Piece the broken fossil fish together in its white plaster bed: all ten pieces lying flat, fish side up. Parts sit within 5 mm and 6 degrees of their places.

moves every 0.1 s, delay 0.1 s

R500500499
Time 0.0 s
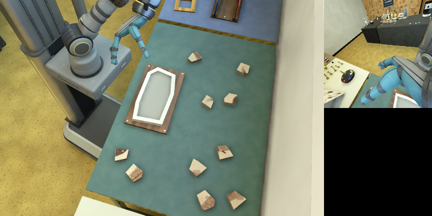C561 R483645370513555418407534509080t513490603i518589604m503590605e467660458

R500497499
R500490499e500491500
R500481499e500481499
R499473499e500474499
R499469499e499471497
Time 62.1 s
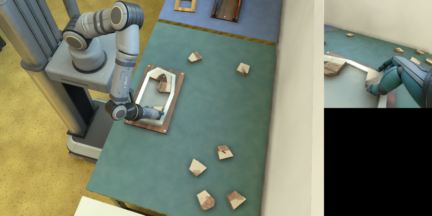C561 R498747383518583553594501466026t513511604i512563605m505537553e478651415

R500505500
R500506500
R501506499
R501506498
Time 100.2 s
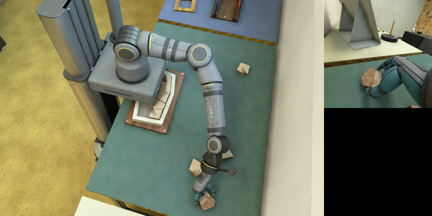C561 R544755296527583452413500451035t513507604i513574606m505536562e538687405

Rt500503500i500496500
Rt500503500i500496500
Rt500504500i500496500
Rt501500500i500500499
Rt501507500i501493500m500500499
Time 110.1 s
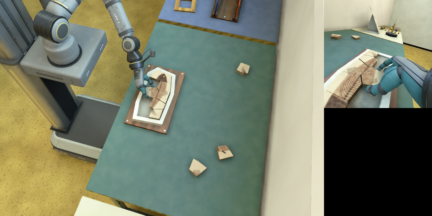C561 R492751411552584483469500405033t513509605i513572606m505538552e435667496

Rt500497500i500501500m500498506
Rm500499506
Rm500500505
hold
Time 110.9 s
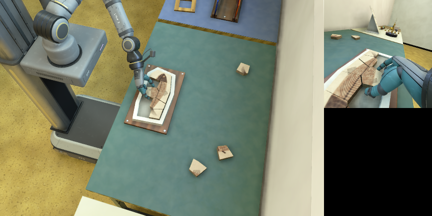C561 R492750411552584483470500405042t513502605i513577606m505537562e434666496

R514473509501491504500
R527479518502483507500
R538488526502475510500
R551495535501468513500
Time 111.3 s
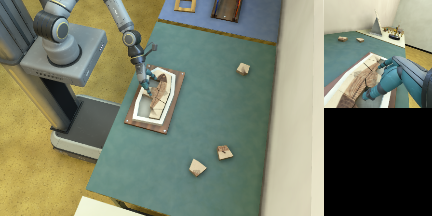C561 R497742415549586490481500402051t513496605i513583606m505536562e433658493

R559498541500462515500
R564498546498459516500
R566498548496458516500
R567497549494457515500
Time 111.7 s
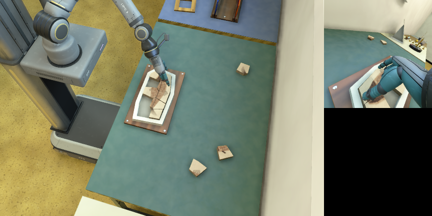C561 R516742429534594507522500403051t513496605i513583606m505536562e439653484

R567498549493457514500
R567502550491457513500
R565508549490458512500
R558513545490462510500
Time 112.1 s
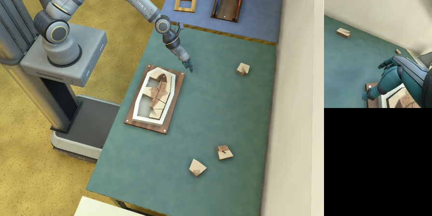C561 R537742446513599510565499424051t513496605i513583606m505536562e449657474

R550516539491467508500
R537515529493475505500
R525512520495483503500
R514508511498490501500
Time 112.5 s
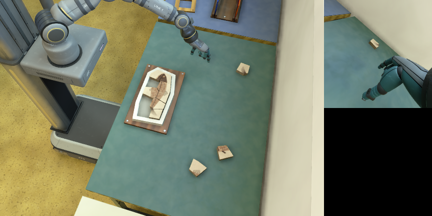C561 R553747457501600501588500452051t513496605i513583606m505536562e457668468

hold
R502502501500498500500
hold
hold
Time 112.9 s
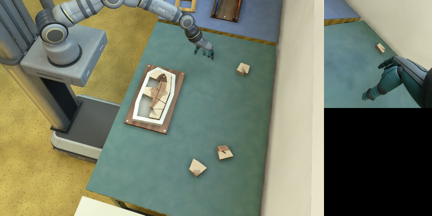C561 R555748459500600500590500457051t513496605i513583606m505536562e458670467

hold
B504500500
B514500500
B528500500
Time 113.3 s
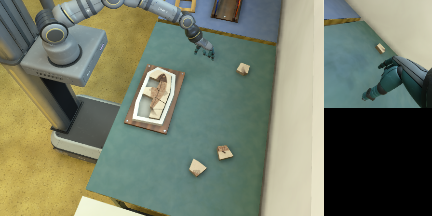C561 R557748459500600500591499458051t513496605i513583606m505536562e460670467

B541500500
B552500500
B558501500
B560501500
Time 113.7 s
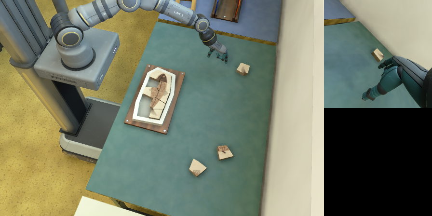C561 R577749453500600500590500457051t513496605i513583606m505536562e480670461

B558500500
B552500500
B543500500
R498498500 B530500500
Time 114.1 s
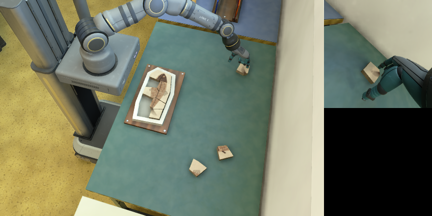C561 R599749447500600500591500457051t513496605i513583606m505536562e502670455

B515500500
hold
hold
hold
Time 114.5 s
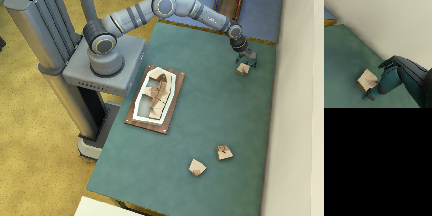C561 R602748446500600500591500458051t513496605i513583606m505536562e505670454

hold
hold
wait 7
Rt500499500i501501500m500500505
Rt500497500i503503500m499505521
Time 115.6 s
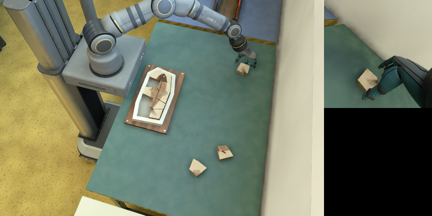C561 R602749446500600500591500457051t513496605i513583606m505536562e505670454

Rt500495499i505505499m499525537
Rt500495499i506505499m500545536
Rm501545521
Rm501530505
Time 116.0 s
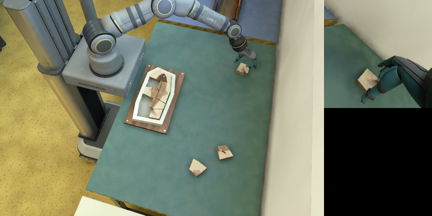C561 R602749446500600500591500457074t513491604i519587605m504568604e505670454

Rm501514500
hold
Rt500504501i500499500m500500499
R500503499t500509501i500495501m500496499
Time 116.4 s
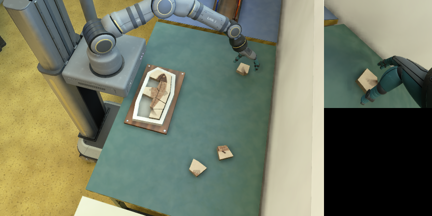C561 R602749446500600500591500457080t513490603i520589604m505589606e505670454

R500508499i500494501m500496500
R500514499t500506500i500493500m500494500
R500516499500501500500t500505500i500495500m500494500
R500515499t500506500i500495500m500495500
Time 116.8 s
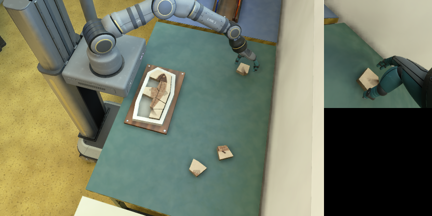C561 R602751446500600500590500457070t513499604i520581605m505583605e506673454

R500510499t500506500i500495500m500495500
R499506499t500506500i500495500m500495500
Rt500506500i500495500m500495500
Rt500505500i500495500m500495500
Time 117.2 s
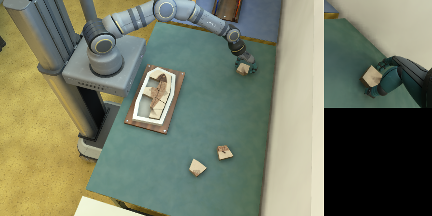C561 R602755446500600500590500457057t513506604i520575605m505576605e506675454

R500500500t500505500i500495500m500495500
Rt500504500i500495500m500495500
Rt500504500i500495500m500495500
Rt499500500i500499500m500499500
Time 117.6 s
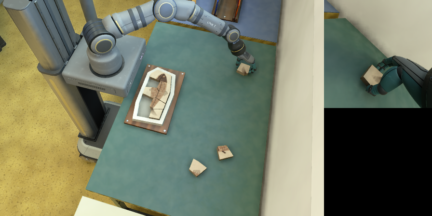C561 R602755446500600500590500457047t513510605i520569605m505570605e506675454

Rt500508500i500497500m500497500
Rt501516498i499494500m500494499
Rt502520496i499491499m500492498
Rm500491498
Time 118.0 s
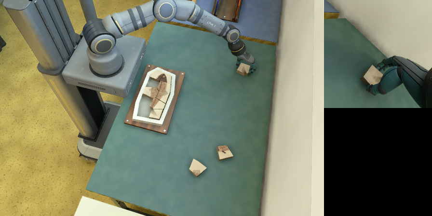C561 R602755446500600500590500457044t513512605i520569605m505570605e506675454

Rt501519496i499489499m500489498
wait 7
R499499498
hold
hold
hold
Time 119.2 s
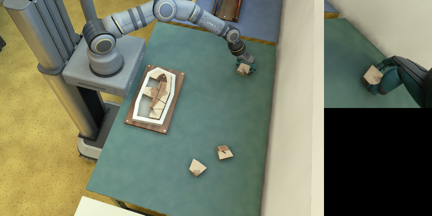C561 R602755446500600500590500457044t513512604i520568605m505570605e506675454

R500491499
R499483499500499500500
R493474496500497500500
R485470491500493500500
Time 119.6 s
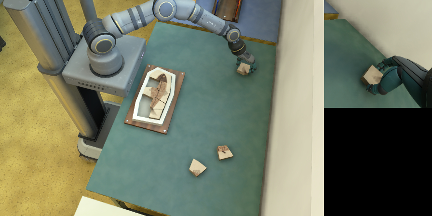C561 R602752446500600500590500457044t513512604i520568605m505570605e506671454

R471469483500487500500
R458473476501480500500
R444482470500474501500
R436490467500470501500
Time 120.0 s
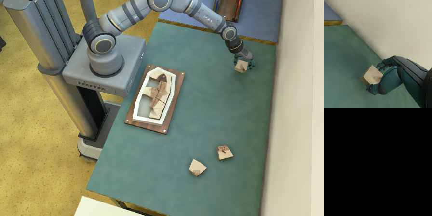C561 R593743440500600500596500471044t513512604i520568605m505570605e499652446

R434496468500469501500
R437497470500470500500
R441497471500471500500
R443497471500472500500
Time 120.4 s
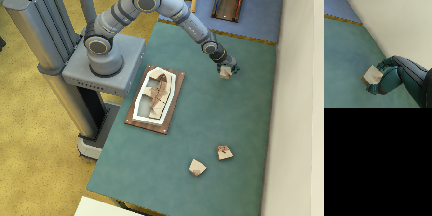C561 R571743430499600500600501505044t513512604i520568605m505570605e489639421

R443497470501472500500
R441497468501471499500
R439496467501470499500
R437496464501469499500
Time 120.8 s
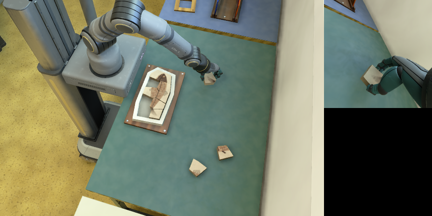C561 R552743421499600499593501536044t513512604i520568605m505570605e472641393

R434495463501468499500
R432496461501467499500
R431496461501466499500
R430497461501466500500
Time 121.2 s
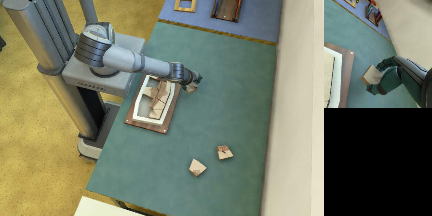C561 R530742410500600499574501567044t513512604i520568605m505570605e445653375

R429498461501466500500
R429500461501466500500
R429502462501466500500
R435503465501469501500
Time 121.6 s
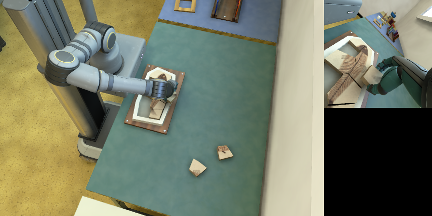C561 R507742398501600499544500590044t513512604i520568605m505570605e425663374

R443504469501473501500e470513508
R456504476501479501500
R469504482500485501500
R481504489
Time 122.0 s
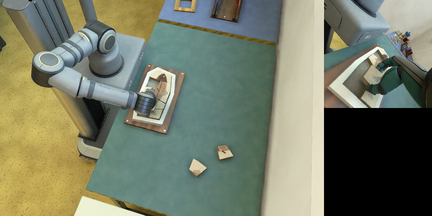C561 R489743389501600500515500599044t513512604i520568605m505570605e416666377

R491504495500496501500
R497503498
R500502499
hold
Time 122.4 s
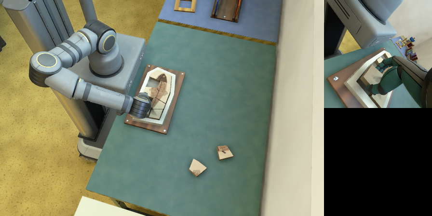C561 R485744387501600500510500599044t513512604i520568605m505570605e416667377

hold
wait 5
R501500501
hold
hold
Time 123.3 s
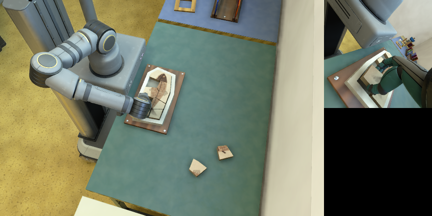C561 R485745387500600500510500599044t513512604i520568605m505570605e416667377

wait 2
R501501500
R502504500500500501500
R502506500
R502506499
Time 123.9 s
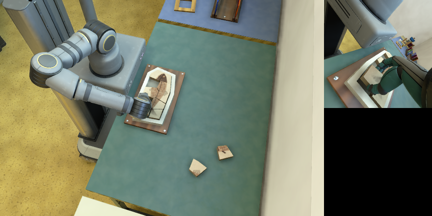C561 R485745387500600500510500599044t513512604i520568605m505570605e417667376

R502505499
R502505499
R502505500
R502505500
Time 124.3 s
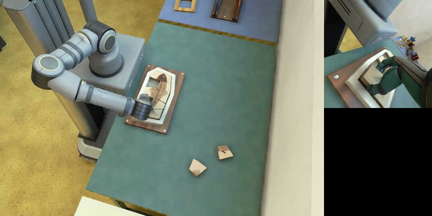C561 R486747387500600500510500599044t513512604i520568605m505570605e417668375

R501506500
R501506499
R501505499
R501504499
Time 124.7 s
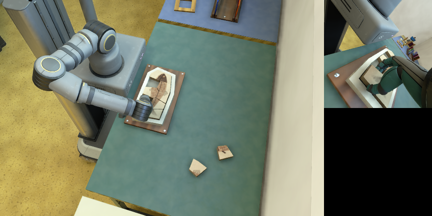C561 R486750387499600500510500599044t513512604i520568605m505570605e418669375

R501503499
hold
hold
Rt500518497i500491499m499491499
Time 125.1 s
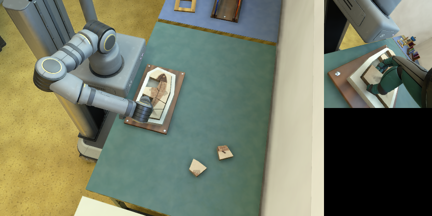C561 R486750386500600500510500599044t513512604i520568605m505570605e418670374

Rt500508500i500496500m500496500
Rt500499500i499500500m501500500
Rt500499500i500501500m500501500
Rt500499500i500502500m500502500
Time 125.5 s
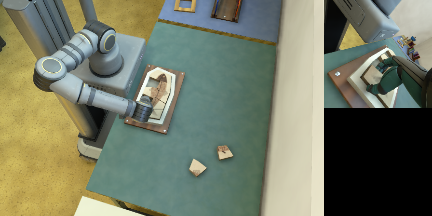C561 R486750386500600500510500599047t513511605i520570606m506571606e418670375

Rt500498500i500502500m500502500
Rt500496500i500504500m500503500
Rt500492500i500504500m500504500
Ri500502500m500502500
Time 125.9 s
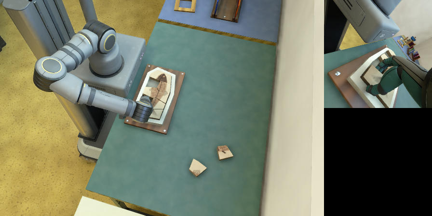C561 R486750386500600500510500599052t513509605i520573606m505574606e418670375

Rt500494500m500499500
Rt500499500
Rt500501500
Rt500502500
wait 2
R501492500t500496500i500504500m500505500
